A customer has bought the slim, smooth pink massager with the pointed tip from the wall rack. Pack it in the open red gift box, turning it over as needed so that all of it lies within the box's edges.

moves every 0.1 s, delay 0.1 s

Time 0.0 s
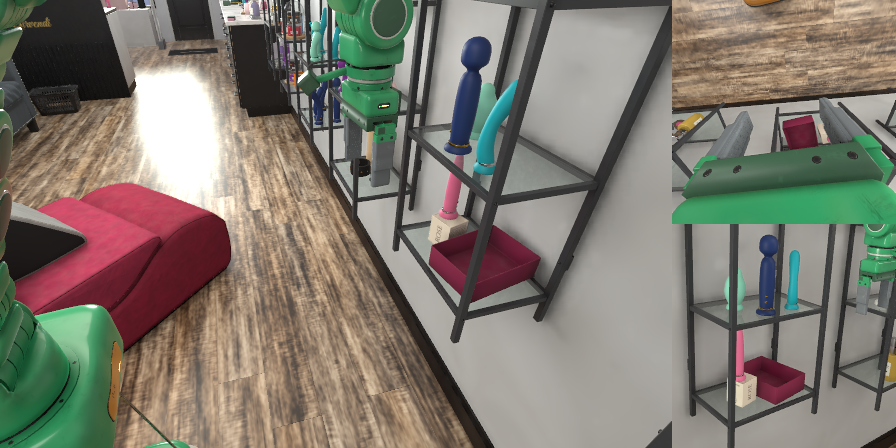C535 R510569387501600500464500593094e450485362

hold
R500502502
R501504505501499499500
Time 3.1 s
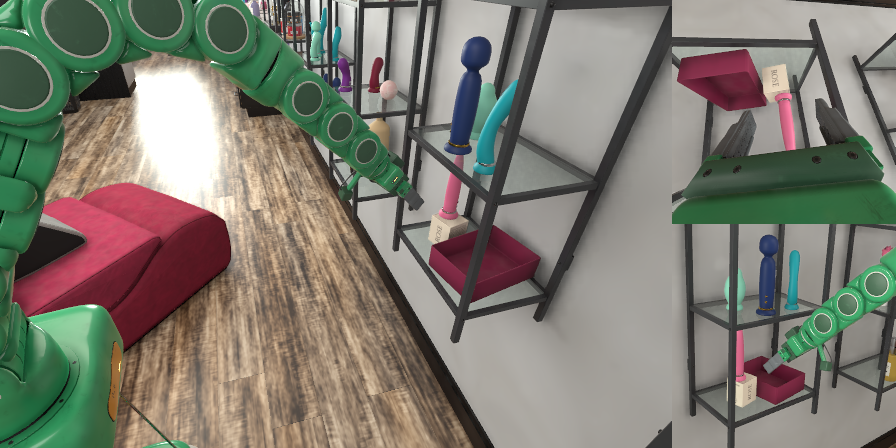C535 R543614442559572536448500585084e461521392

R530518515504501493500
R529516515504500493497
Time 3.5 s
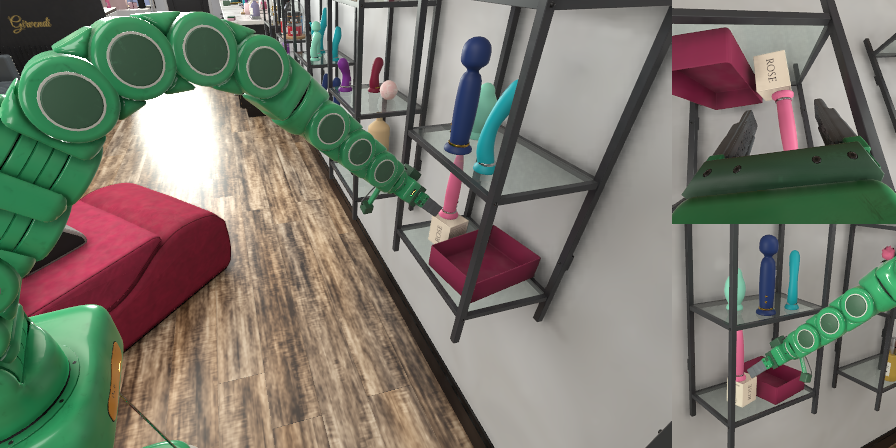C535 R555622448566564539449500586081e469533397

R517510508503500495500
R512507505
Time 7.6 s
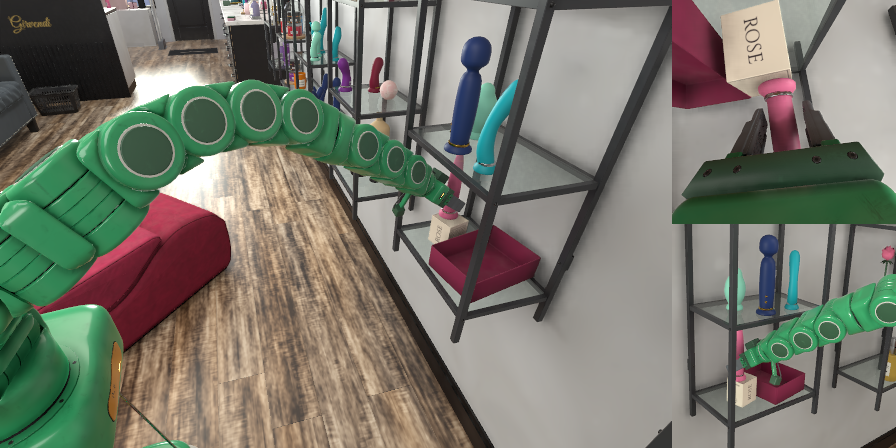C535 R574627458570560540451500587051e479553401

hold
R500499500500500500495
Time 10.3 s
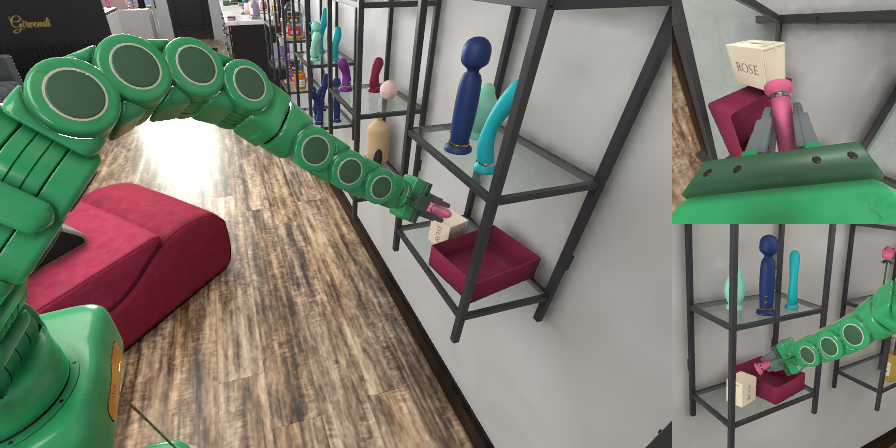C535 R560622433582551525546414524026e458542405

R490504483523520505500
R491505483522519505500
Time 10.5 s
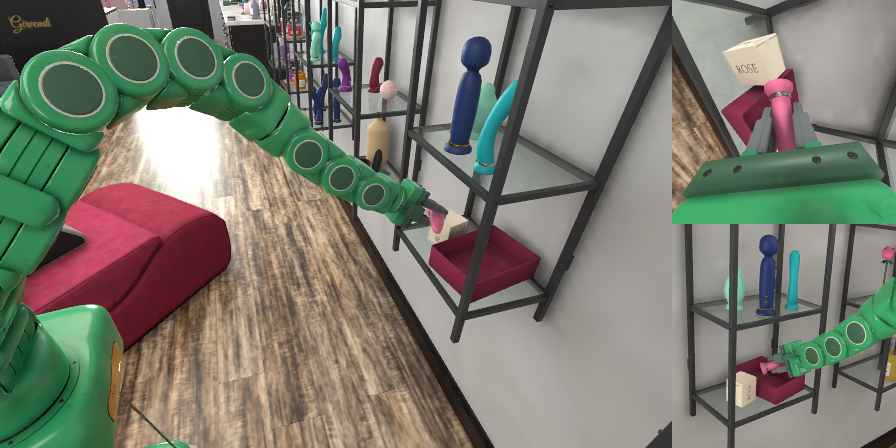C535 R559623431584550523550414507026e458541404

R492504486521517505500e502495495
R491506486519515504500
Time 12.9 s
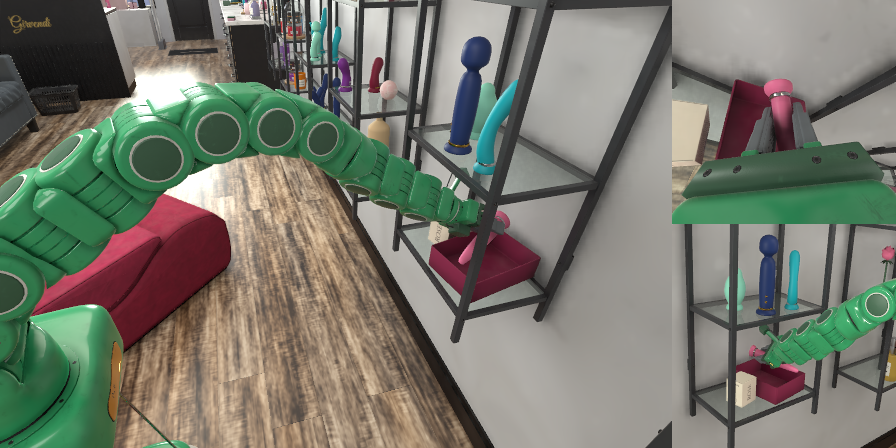C535 R595630430587548511540443428026e489558398

R512515497520514505500
R508516495522516506500
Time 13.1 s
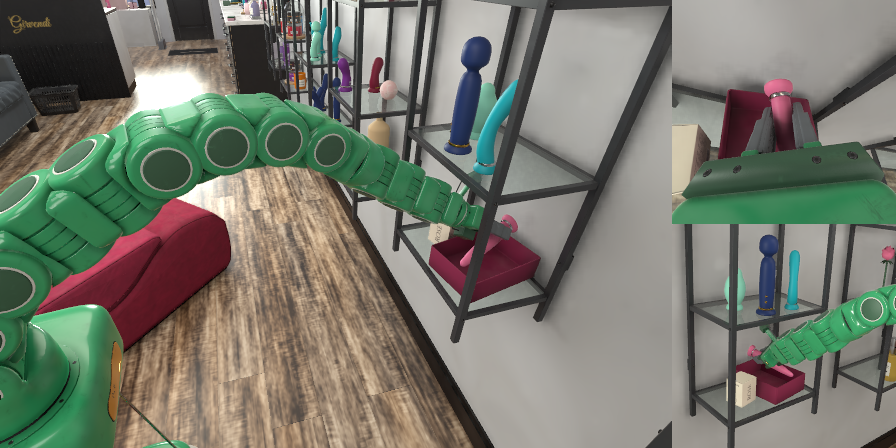C535 R598634429586550510534457416026e492561398

R503519493522517507500
R499521493521516508500
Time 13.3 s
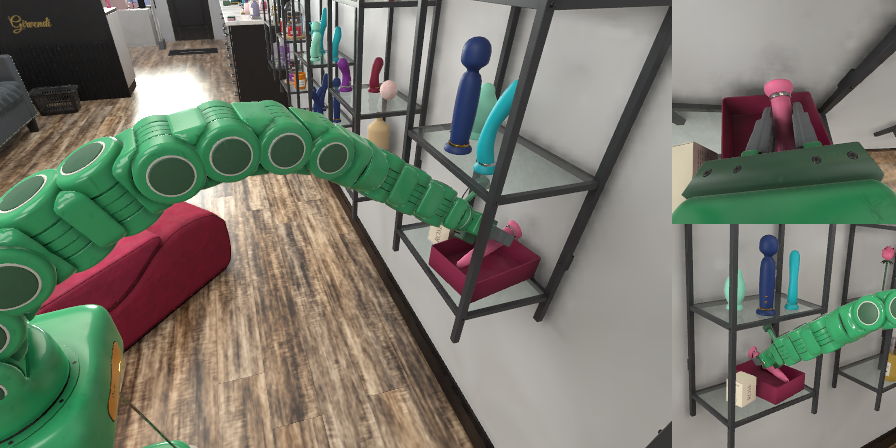C535 R599638428584553508525474407026e493565399

R497519494519515508500
R497517495517514508500
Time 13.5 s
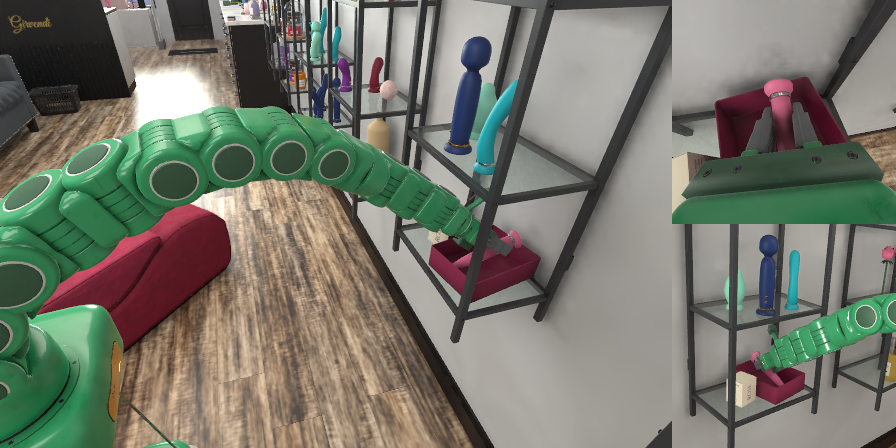C535 R599643427582557506515490402026e493567399

R498515496514512508500
R498513497512509508500
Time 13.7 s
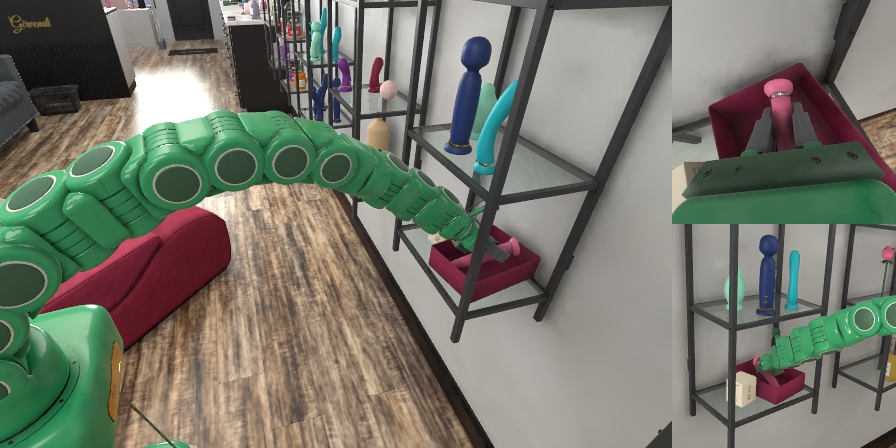C535 R598646426579562505505501400026e495568399

R497512498509507508500
R498510499507505507500
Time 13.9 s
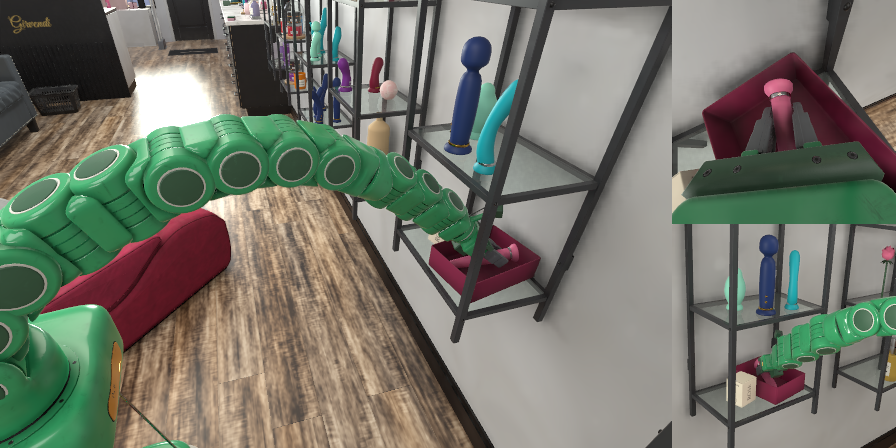C535 R598649425575566505500508400026e496568398

R499507500505503505500
R499504501503501503500
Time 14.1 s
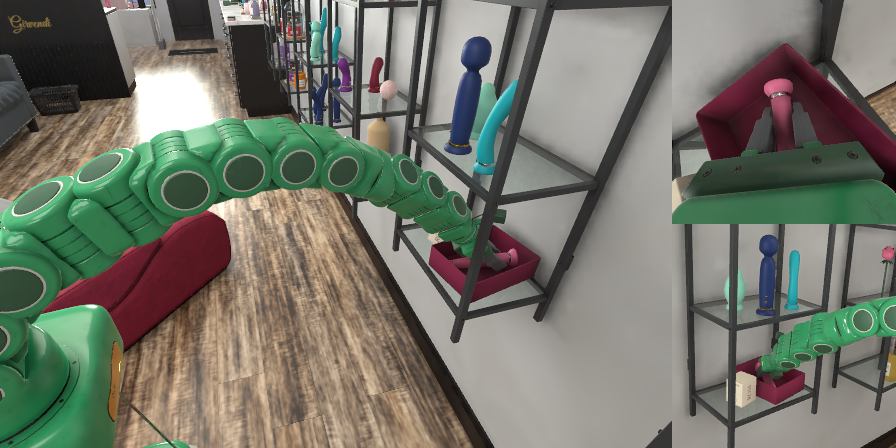C535 R597651425572569506496512401026e497569397

R499502500
hold
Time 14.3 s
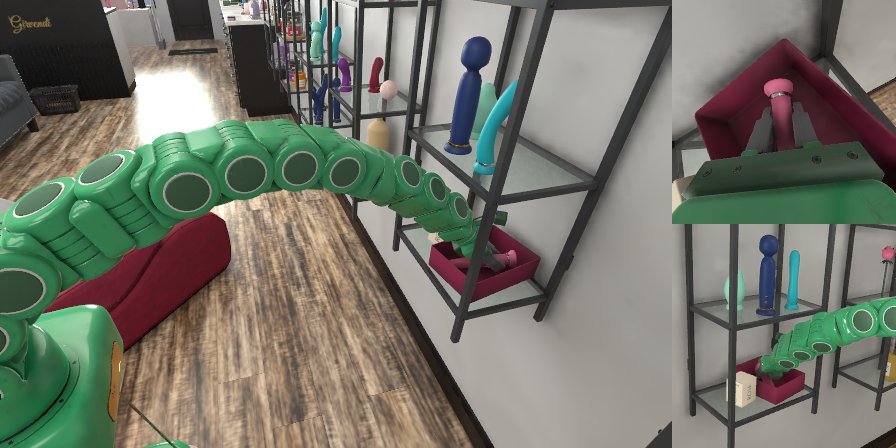C535 R597651425572570506496513401026e497569397

hold
hold
R500499500500500500524
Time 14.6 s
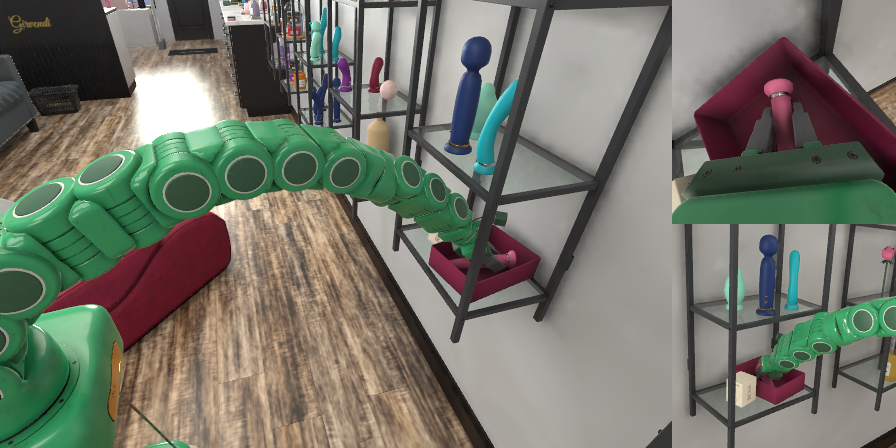C535 R597651425571570506496513401026e497569397

hold
R500500500
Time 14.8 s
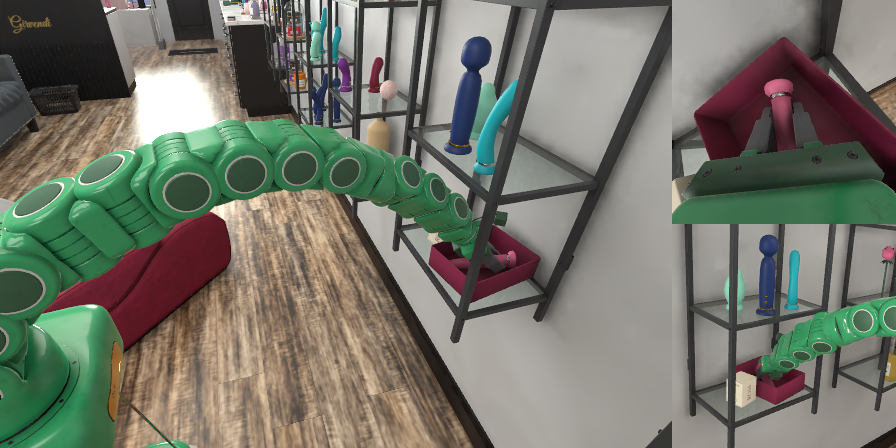C535 R597651425571570506496513401042e497569397

hold
R499499500
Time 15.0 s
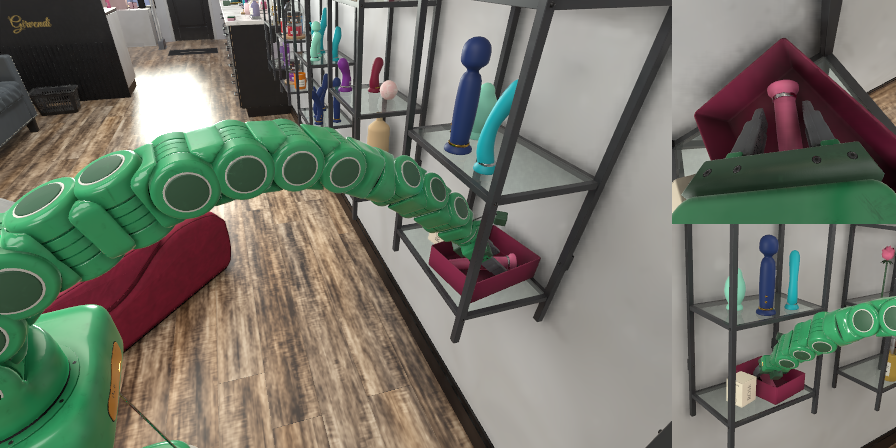C535 R597651425571570506496513401050e497569397

R496496500499499500500
R491493500
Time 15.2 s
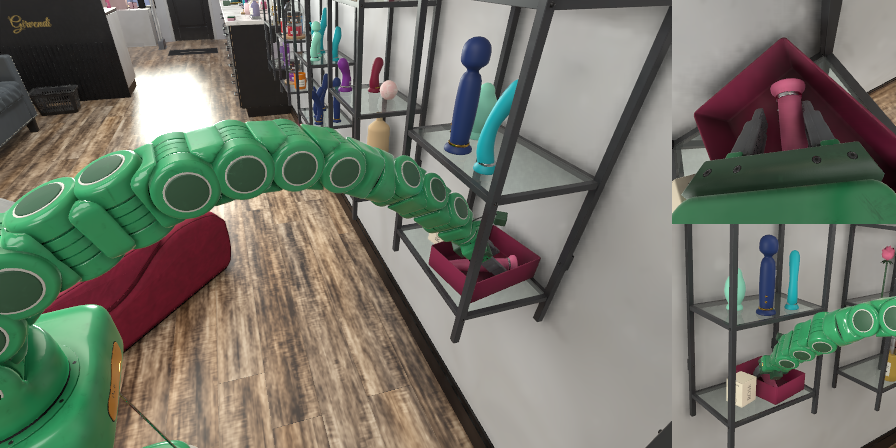C535 R597651425571570506496513401050e497568397

R487490500498498500500
R483488500497497500500
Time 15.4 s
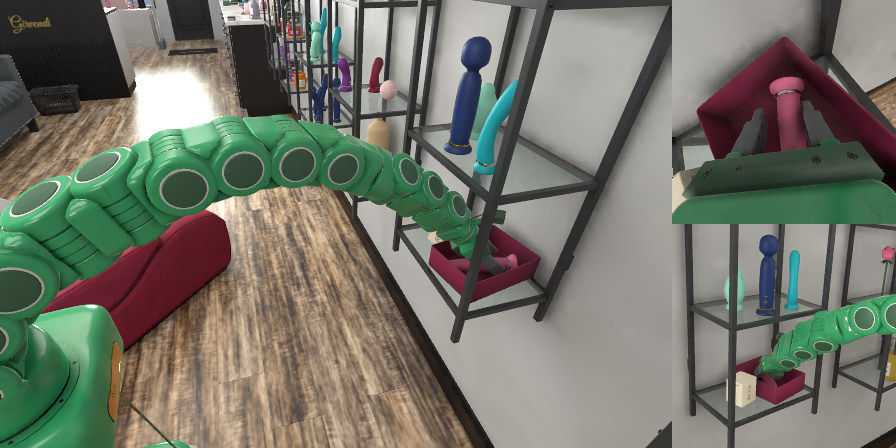C535 R595649425572570507497512401050e495565397

R479487500497497500500
R476487500498498500500
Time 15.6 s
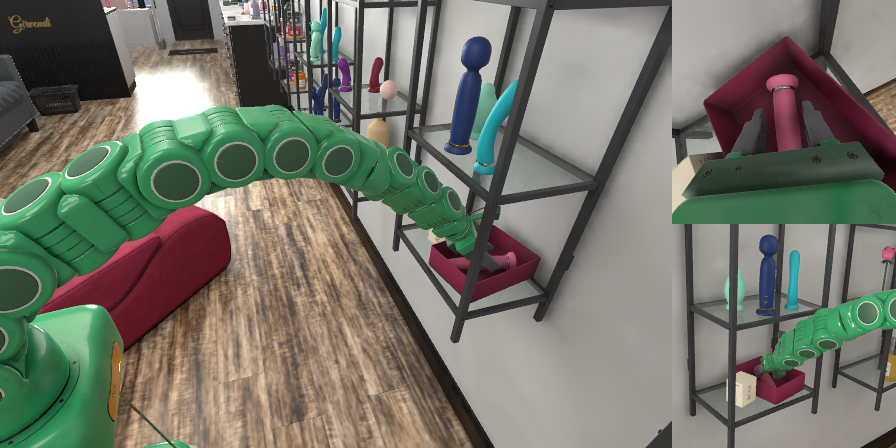C535 R591646425572569507500510400050e492560396

R473487500498498500500
R471484499498498501500
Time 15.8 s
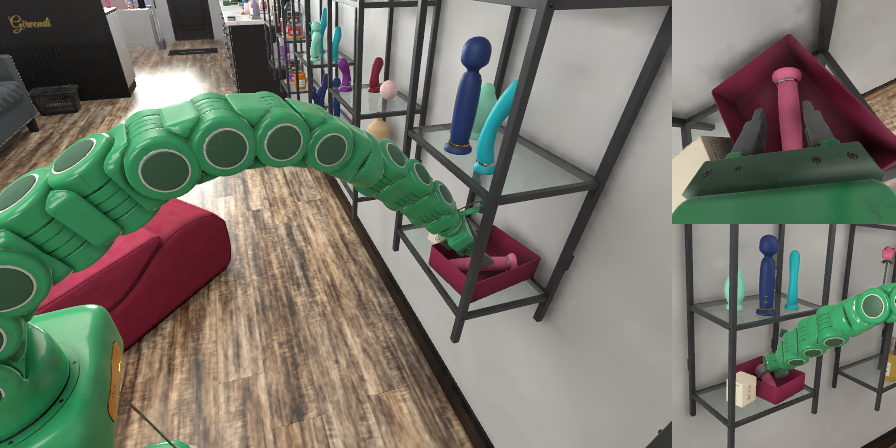C535 R585644426572569507502508400050e489555396

R467486498498498501500
R466486498499499501500
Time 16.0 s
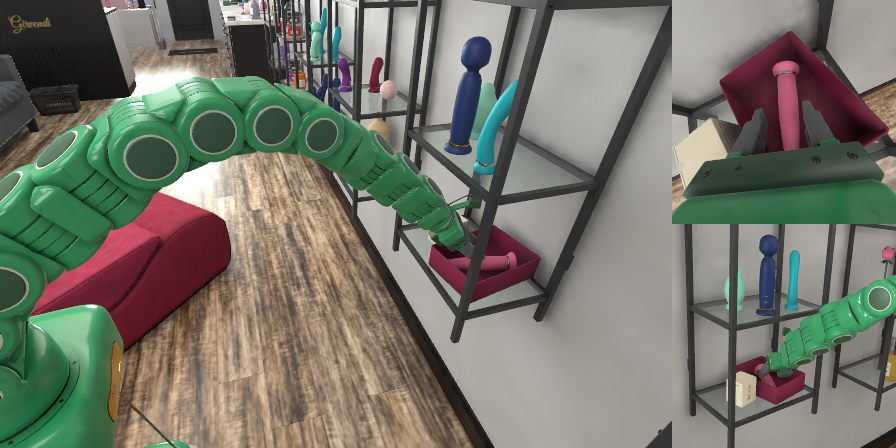C535 R578640425572569508504507400050e484549396

R464489497
R464490497500501502500
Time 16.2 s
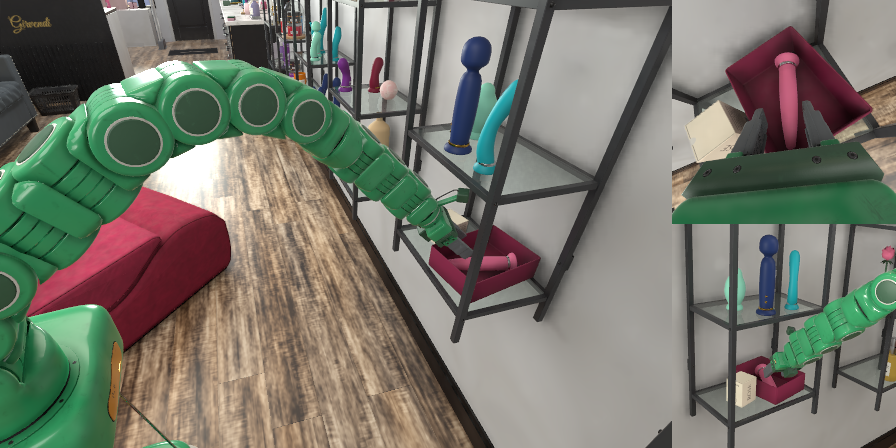C535 R571637425572569508504507400050e478543397

R463492496501502502500e470481509
R465494497502503502500e469485510
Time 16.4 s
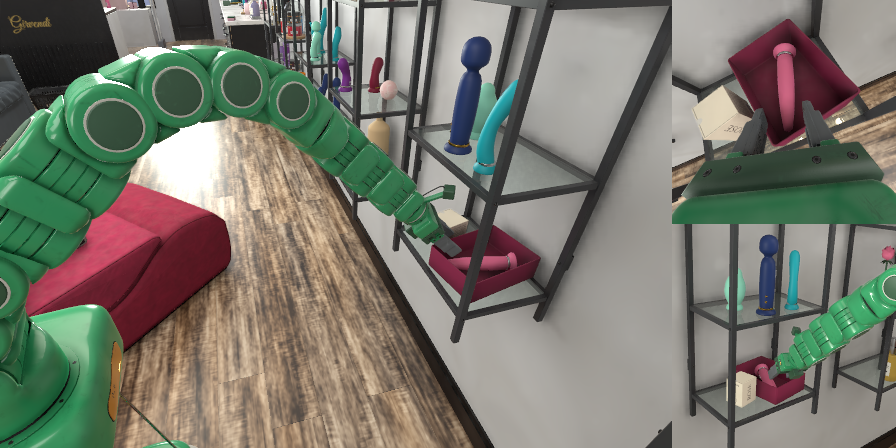C535 R563635424571570507503507400050e471539399

R466495496502503502500e470487509
R469496496502504502500e473489507
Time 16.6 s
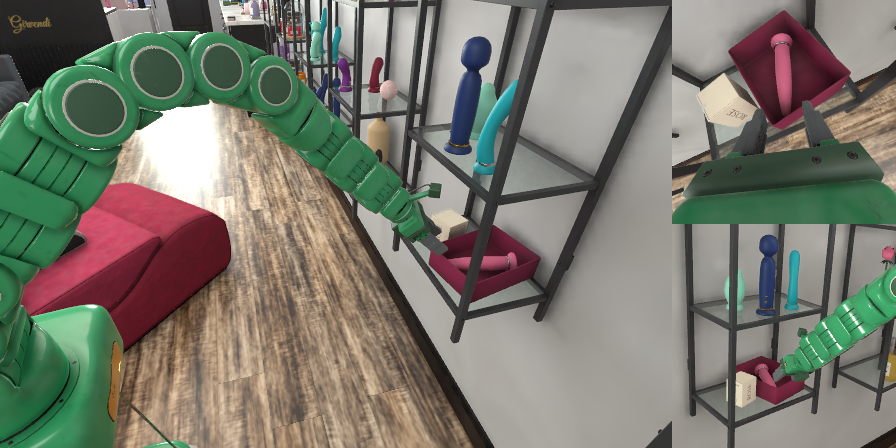C535 R556634423571570507501509400050e464537402

R473498497502504502500e477491507
R478498497503503502500e482493505
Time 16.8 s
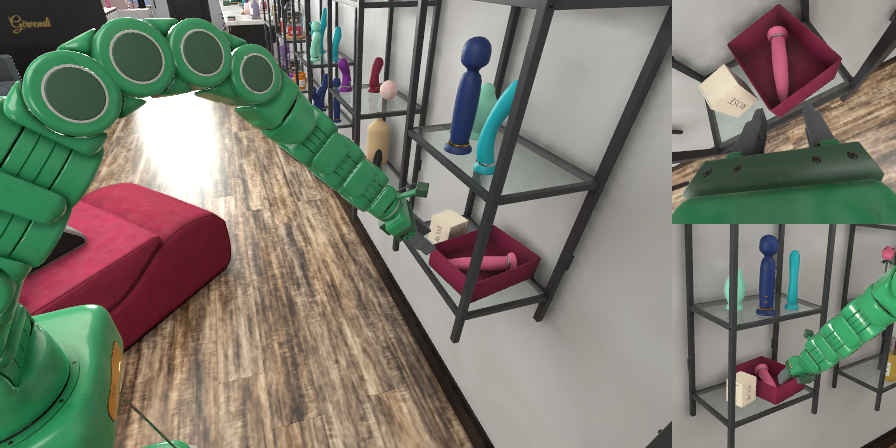C535 R549633422570571506498510401050e458535404

R484498498502502502500e486495503
R490499499e493497502
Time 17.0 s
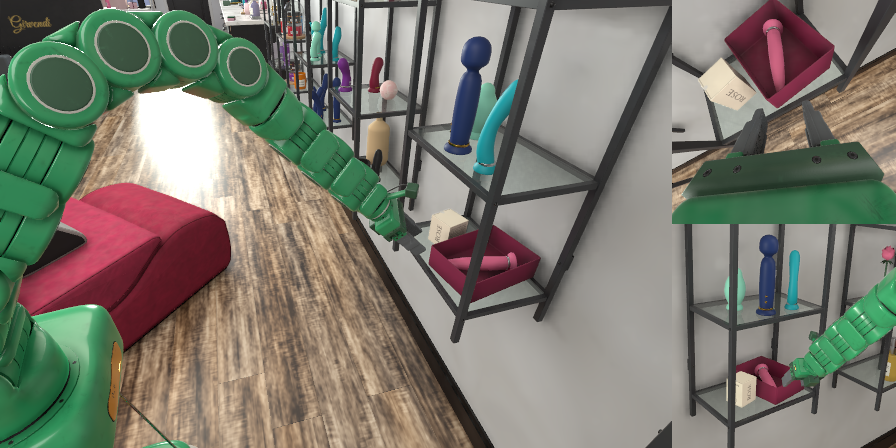C535 R545632421570571506496512401050e455534405

R495501499500501501500e499498500
hold
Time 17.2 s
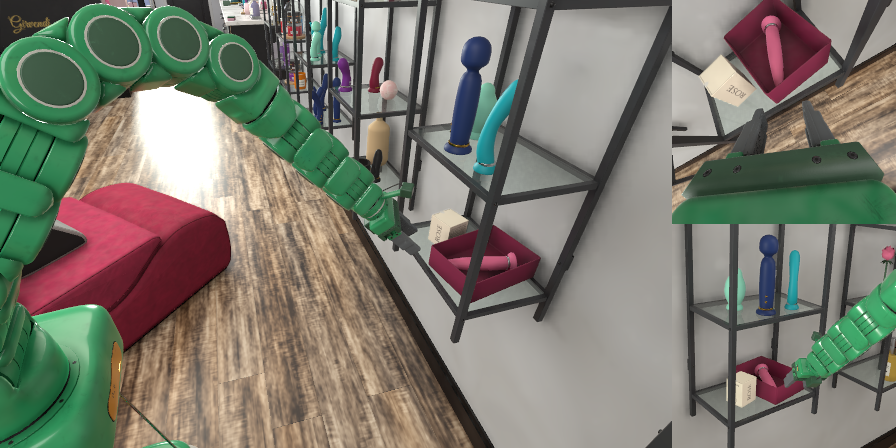C535 R543632421569572506495512401050e454534405

hold
hold
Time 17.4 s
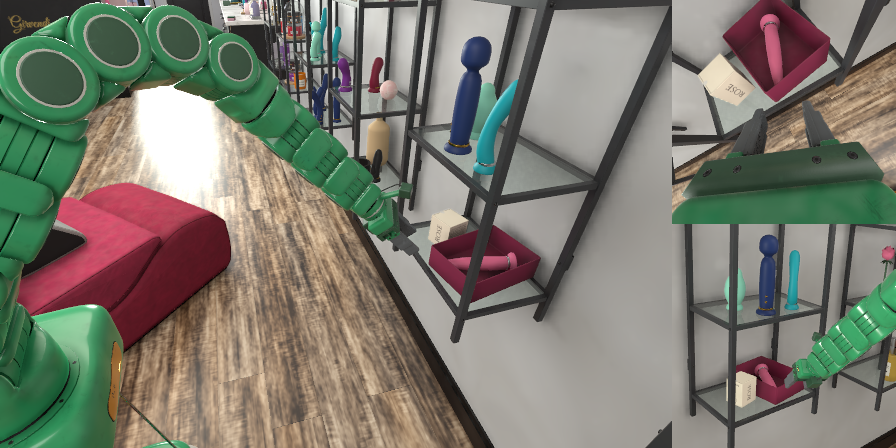C535 R543633421569572506495512401050e454534405

hold
hold
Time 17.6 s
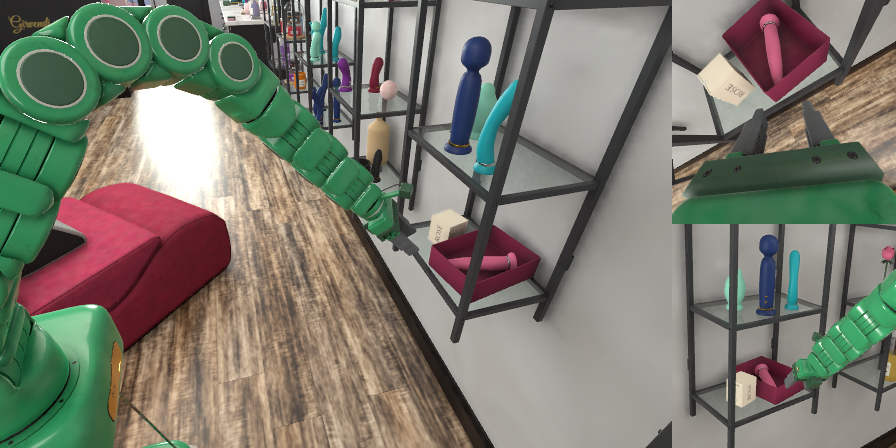C535 R543633421569572505495512401050e454534404

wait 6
R500500499
hold
R500500500
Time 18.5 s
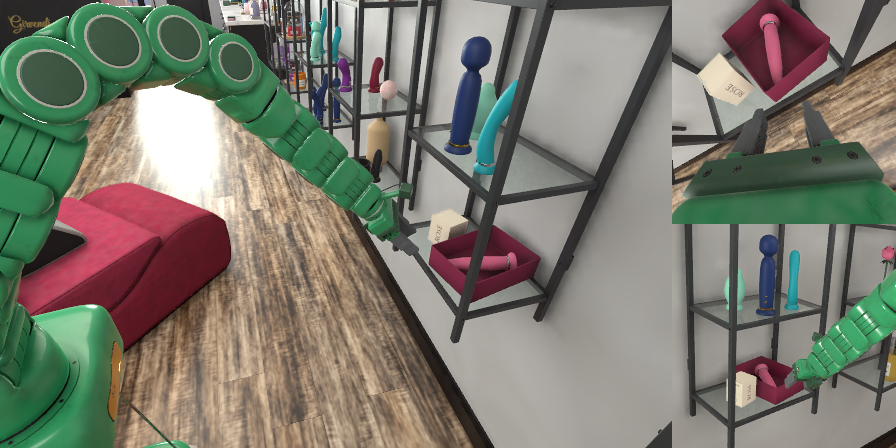C535 R543633421569572505495512401050e454534404

hold
hold
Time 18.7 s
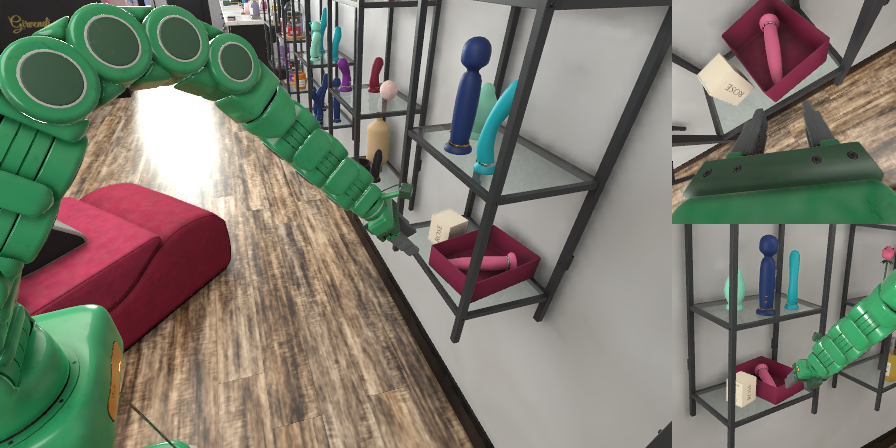C535 R543633421569572505495512401050e454534405

hold
hold
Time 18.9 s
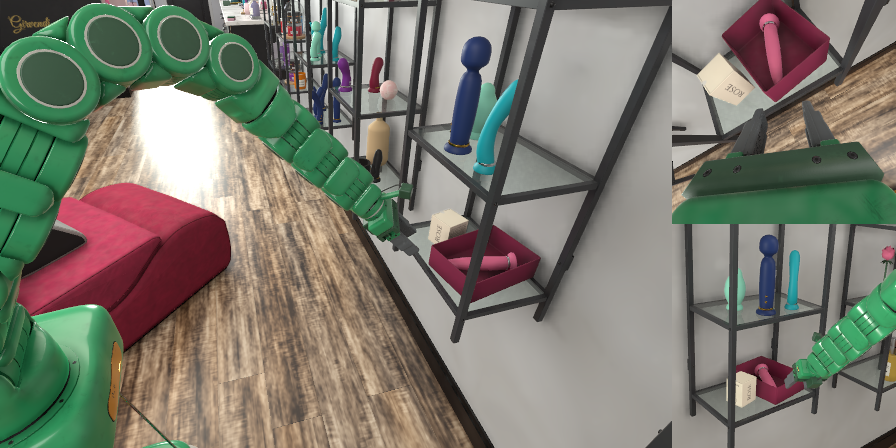C535 R543633421569572505495512401050e454534405

hold
hold
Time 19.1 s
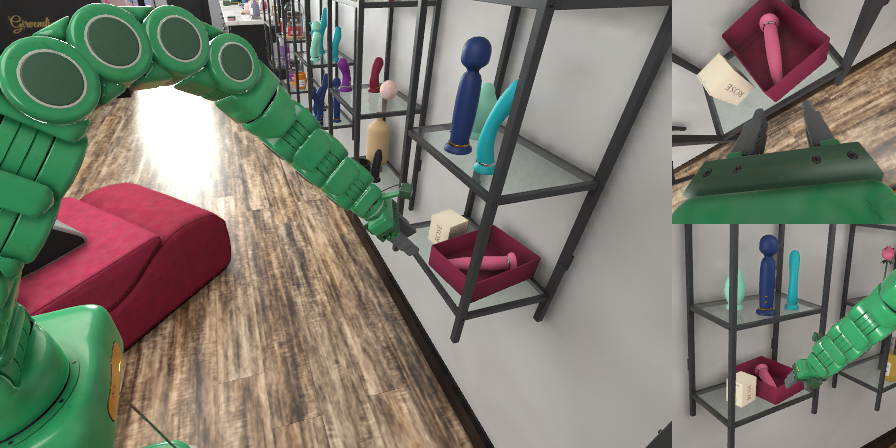C535 R543633421569572505495512401050e454534405

done
